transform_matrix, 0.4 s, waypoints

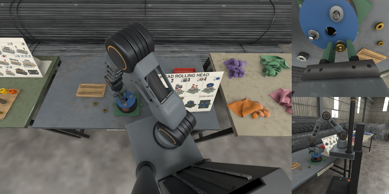R 405 179 114, 0 0 -100, -24 97 0, 34. Base. Head -20 63. Camera 0 145 800, 43 -16 -89, -34 -94 0
matrix: -0.971 -0.241 0.000 0.405 -0.241 0.971 0.000 0.179 0.000 0.000 -1.000 0.114; gripper: 0.034
base: 0.000 0.000 0.000
head: -0.351 1.095

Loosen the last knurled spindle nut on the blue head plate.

matrix: -0.996 0.084 -0.008 0.404 0.084 0.996 0.004 0.179 0.009 0.003 -1.000 0.114
head: -0.350 1.092
